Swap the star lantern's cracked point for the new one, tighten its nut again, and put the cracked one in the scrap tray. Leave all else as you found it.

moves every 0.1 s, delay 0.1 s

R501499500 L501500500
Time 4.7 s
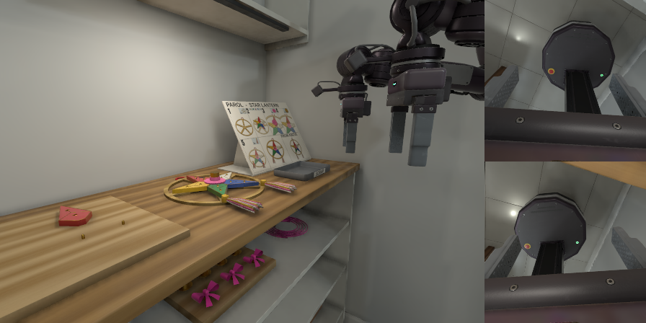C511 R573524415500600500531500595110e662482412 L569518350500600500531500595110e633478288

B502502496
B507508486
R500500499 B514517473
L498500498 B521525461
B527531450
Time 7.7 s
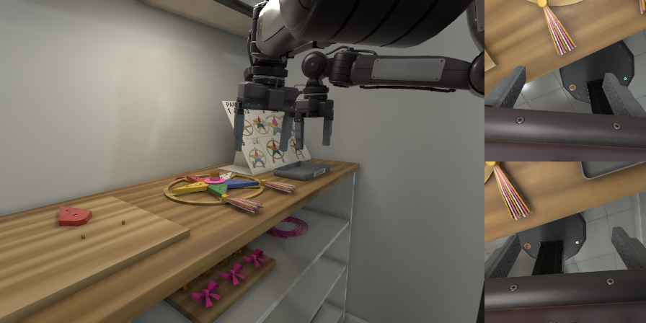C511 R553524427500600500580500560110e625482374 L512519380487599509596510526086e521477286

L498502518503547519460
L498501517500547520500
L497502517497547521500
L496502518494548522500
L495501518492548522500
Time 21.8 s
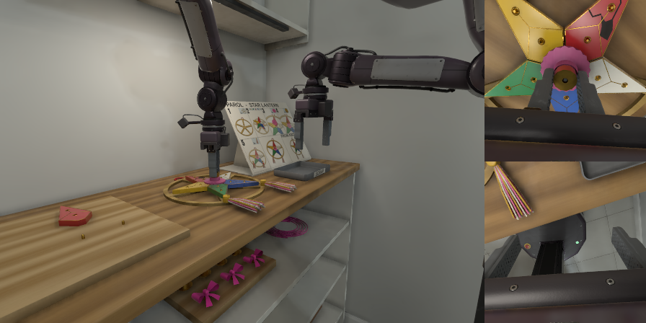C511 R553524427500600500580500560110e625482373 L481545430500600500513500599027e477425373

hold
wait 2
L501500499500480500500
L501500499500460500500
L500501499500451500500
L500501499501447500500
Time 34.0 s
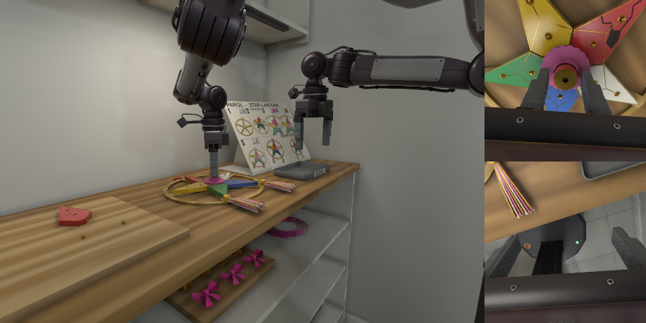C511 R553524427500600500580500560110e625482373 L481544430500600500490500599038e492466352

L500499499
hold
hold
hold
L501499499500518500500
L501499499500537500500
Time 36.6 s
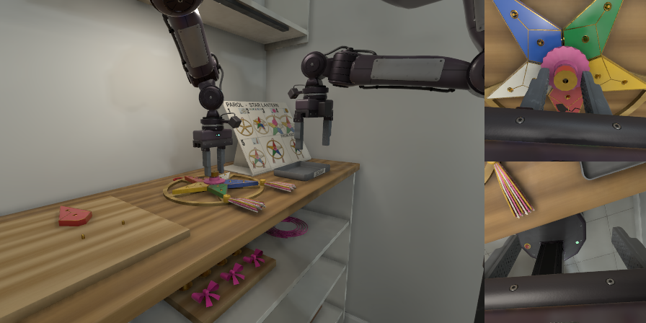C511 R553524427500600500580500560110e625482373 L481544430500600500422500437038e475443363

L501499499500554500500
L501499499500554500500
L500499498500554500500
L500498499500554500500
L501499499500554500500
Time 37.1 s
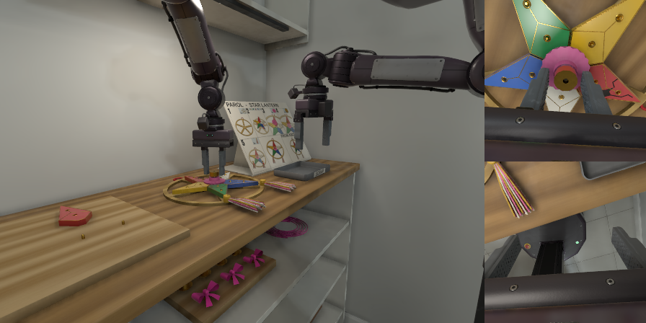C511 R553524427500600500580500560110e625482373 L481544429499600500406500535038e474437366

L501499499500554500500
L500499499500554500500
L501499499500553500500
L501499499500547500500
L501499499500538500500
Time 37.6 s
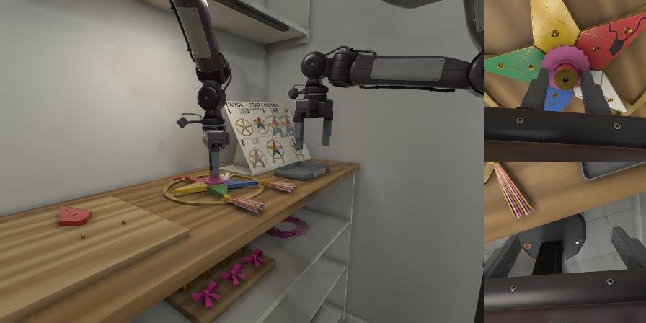C511 R553524427500600500580500560110e625482373 L481544430500600500482500598038e475430370

L500499498500521500500
hold
hold
L501499499500500500462
hold
hold
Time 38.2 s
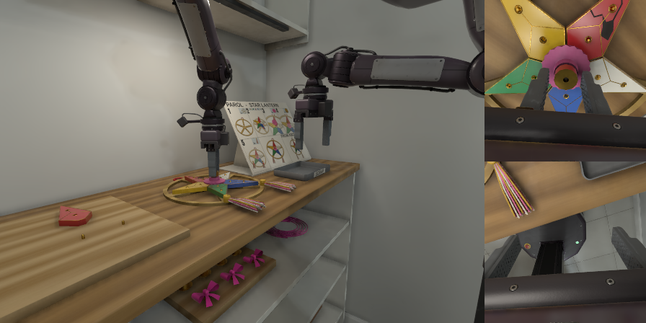C511 R553524427500600500580500560110e625482373 L481544430500600500509500600038e475427371

hold
hold
hold
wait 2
L500500499500483500500
L500501499500465500500
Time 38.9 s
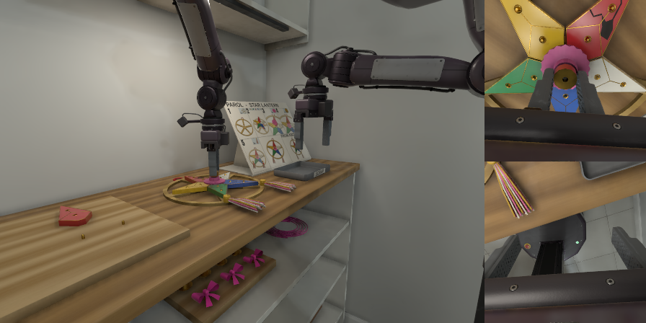C511 R553524427500600500580500560110e625482373 L481544430500600500505500600027e475427371

L501501499500455500500
L501502499500449500500
L501502498500446500500
L501502498501445500500
L501502498501445500500
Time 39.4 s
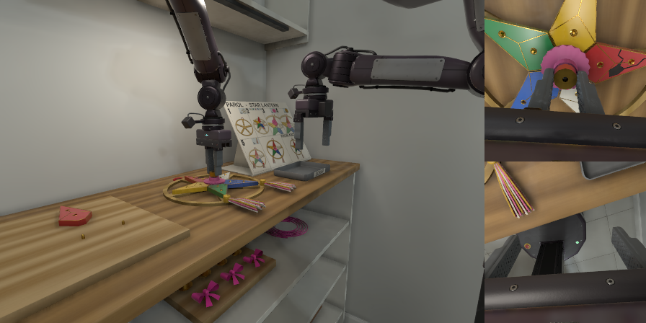C511 R553524427500600500580500560110e625482373 L481544430499600500424500565027e475433368

L501502498500445499500
L501502498500445499500
L501502498500445500500
L501502498500445500500
L502502498500446500500
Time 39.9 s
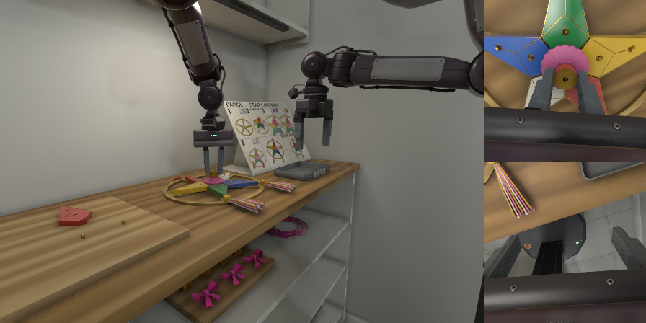C511 R553524427500600500580500560110e625482373 L481544430500600500406500466027e475440364

L502502498500446500500
L502502498501445500500
L502502498500445500500
L502502498500445499500
L502501499501445499500
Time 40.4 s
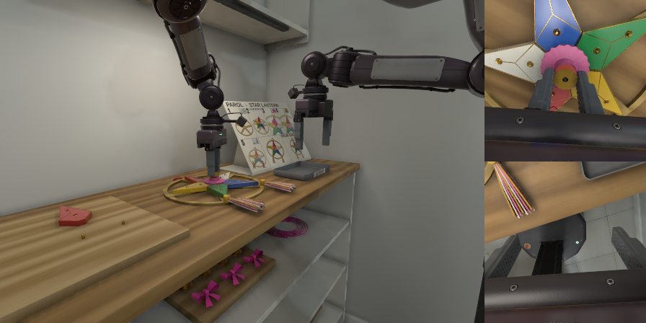C511 R553524427500600500580500560110e625482373 L481544430499600500482500402027e476446361

L502501499500445500500
L502501499500445500500
L502501499501445500500
L502501499501445500500
L502501499501445500500
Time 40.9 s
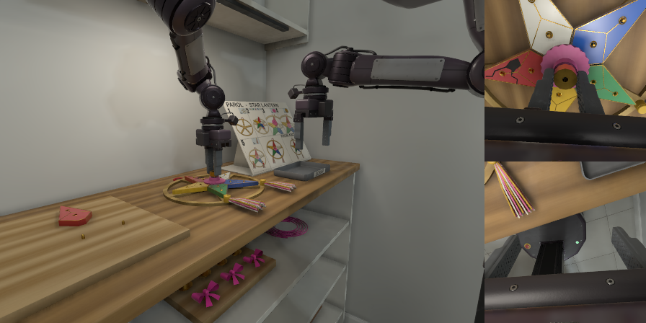C511 R553524427500600500580500560110e625482373 L481544429499600500576500435027e479452358

L502501499501446500500
L501501500500446500500
L501501500500445499500
L501501499501445500500e507508497
L501501499501446500500
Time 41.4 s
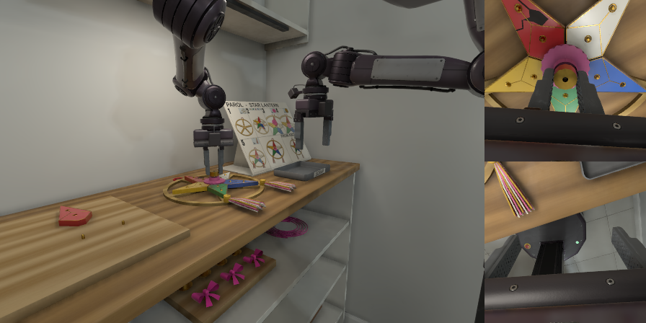C511 R553524427500600500580500560110e625482373 L481544429500600500594500533027e483458356

L501501499501445500500
L501501499500445500500
L501501499500447499500
L501501499501455500500
L501501498500466500500
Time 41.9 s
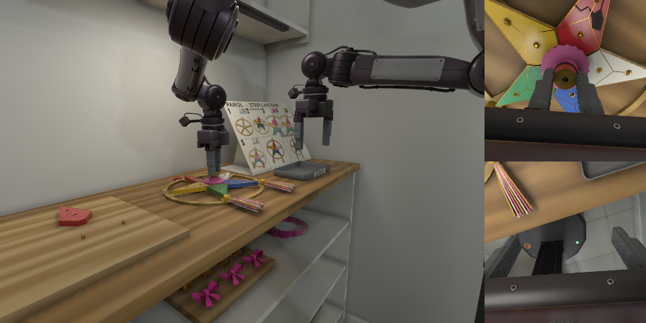C511 R553524427500600500580500560110e625482373 L481544430500600500522500598027e489464353

L501498498500481500500
L501496499
L500496499500499500500
hold
L501498499
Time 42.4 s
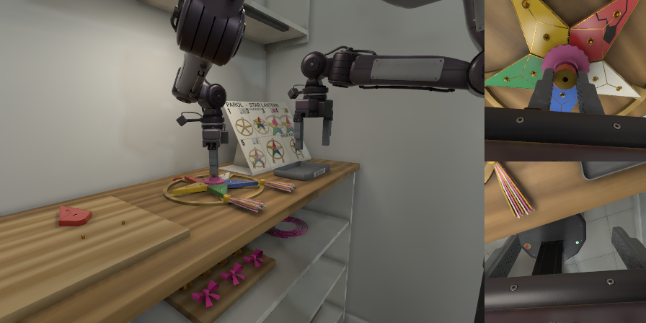C511 R553524427500600500580500560110e625482373 L481543430500600500498500600027e491466352

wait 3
L501499499
hold
hold
L501496499500504500500
L501493497500509500500
L498493490500513500500
L495496481500516500500e489501489
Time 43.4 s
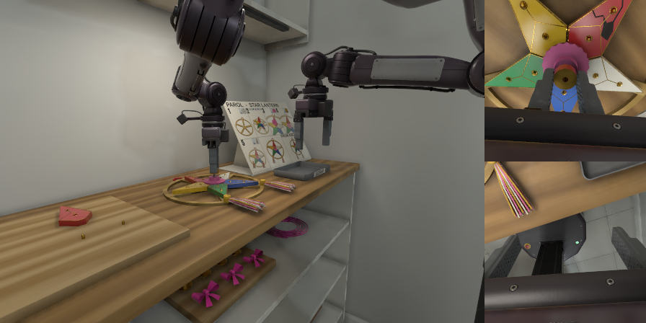C511 R553524427500600500580500560110e625482373 L481541429500600500505500600027e491466352

L494498477500517500500
L493500477500517500500
L493502477500517500500
L493504477499517500500
L494505478499517500500
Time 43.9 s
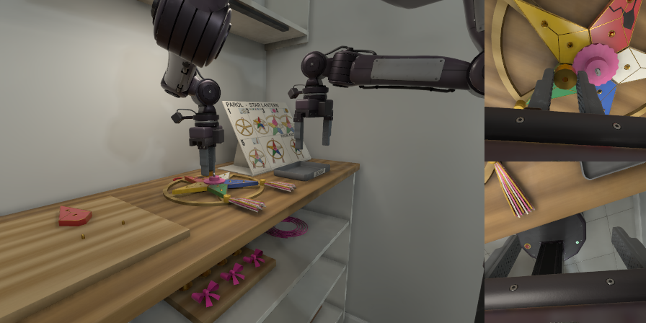C511 R553524427500600500580500560110e625482373 L477541418500600501536500593027e486468343

L494506478500517500500
L494508479500516500500
L494512480500514500500
L496518488500509500500
L500523495
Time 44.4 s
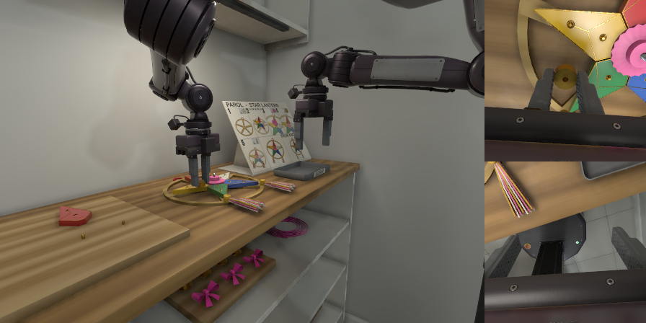C511 R553524427500600500580500560110e625482373 L474546407500600500563500577027e481469332

L501517499
L501508500501500500511
L501503500
hold
hold
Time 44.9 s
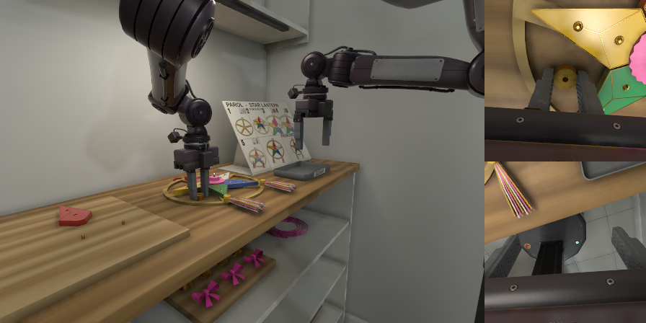C511 R553524427500600500580500560110e625482374 L473554406500600500566500576027e482469331

hold
hold
hold
hold
hold
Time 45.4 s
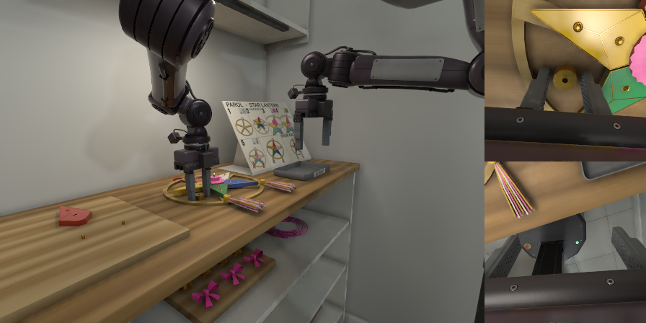C511 R552524427500600500580500560110e625482374 L473554406500600500565500576038e482469331

L501489499
L501479500
L502473504500502500500
L504473510500504500505
L509481524499509500500
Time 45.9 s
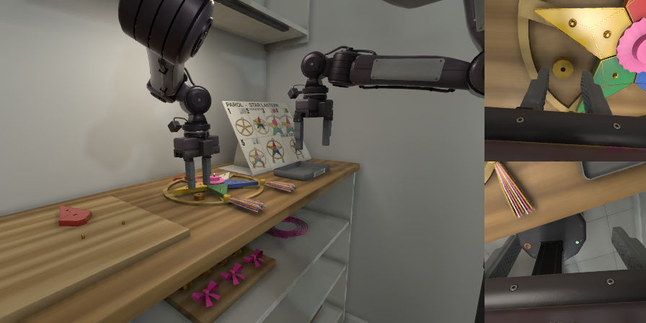C511 R552524427500600500580500560110e625482374 L474545407500600501567499574038e481469331

L513491537499513500500
L514496541500515500500
L513497536500514501500
L510497526500510501500
L507497517501506500500
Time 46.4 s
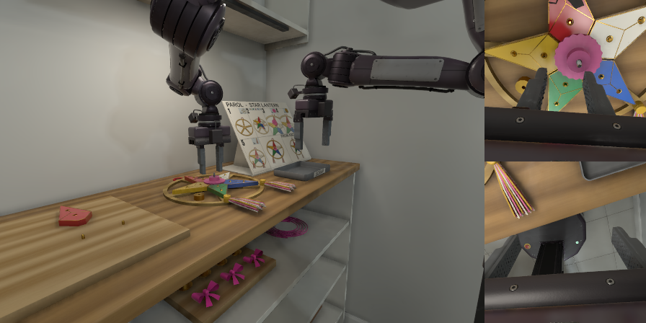C511 R553524427500600500580500560110e625482374 L480541426500600500583500556043e484463350

L503498507501503500500
L501499501
hold
L500499499500500500500
hold
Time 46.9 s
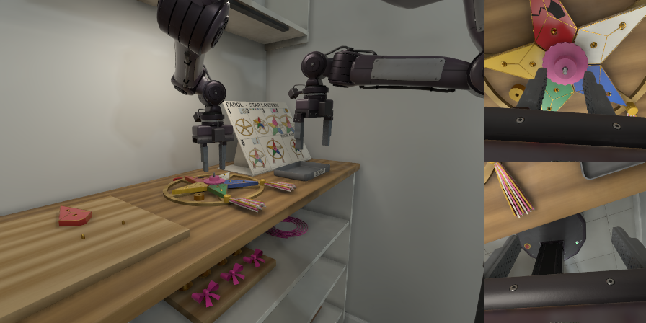C511 R553524427500600500580500560110e625482373 L481541429500600500585500553043e485461354

L501500499
L501509499
L500518499
L500516499
L500508499
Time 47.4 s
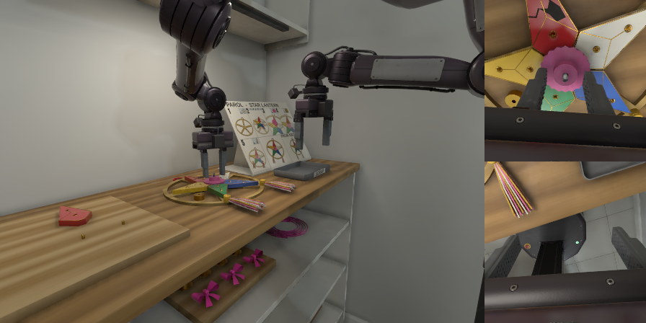C511 R553524427500600500580500560110e625482373 L481546429500600500585500553043e486461355

L501503499
hold
hold
L501499499500500500460
L501499499500500500460
L501499499500500500460
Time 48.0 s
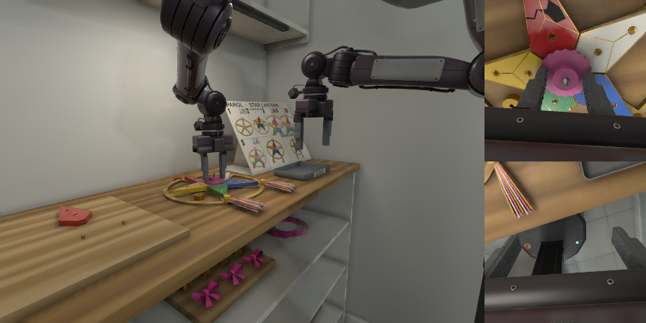C511 R553524427500600500580500560110e625482373 L481548430500600500585500553043e486461355

L501499499500500500463
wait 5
L500499499
hold
hold
hold
L501492499
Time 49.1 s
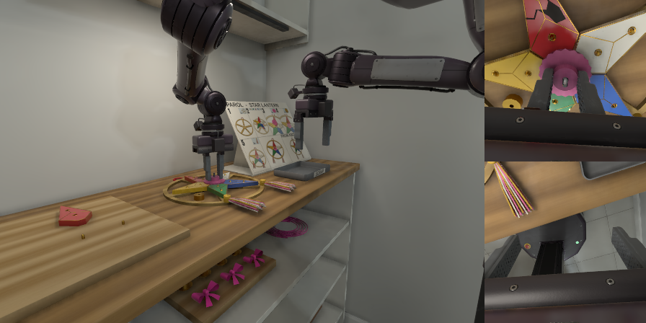C511 R553524427500600500580500560110e625482373 L481548430500600500585500553028e486461355

L501485499
L500480499
L501478497
L509481493500499500500
L516486488500498500500
